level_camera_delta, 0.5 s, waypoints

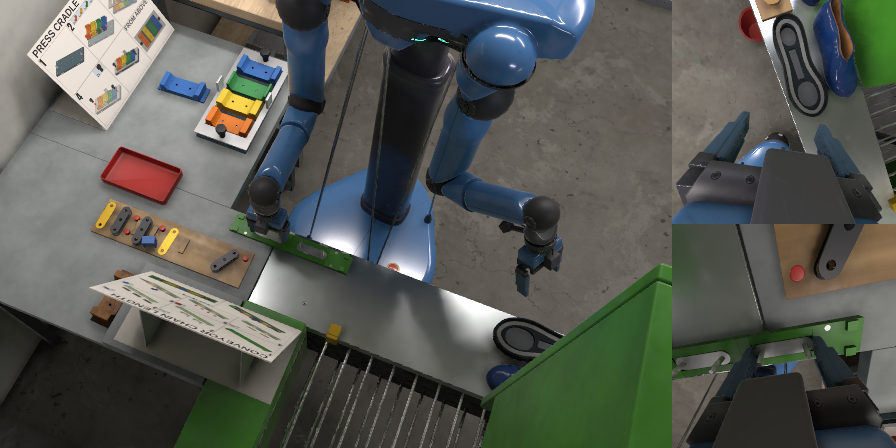R -124 1561 723, 0 100 -1, -93 0 36, 81. L 531 1395 538, 23 93 -29, -79 0 -61, 94. Base. Camera 1589, 3 90 43, 100 -4 0

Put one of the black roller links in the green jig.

R490456492499505500460 L500500500 B500500500
